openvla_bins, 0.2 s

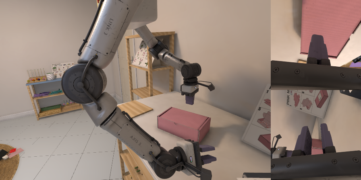R 248 213 493, 97 -5 24, 8 99 -14, 22. L 297 64 794, 9 94 34, -69 30 -66, 0. Base. Camera 1293, -7 -95 -31

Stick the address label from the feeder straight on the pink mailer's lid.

127 142 100 168 152 137 60 128 128 128 128 128 128 0 128 128 128
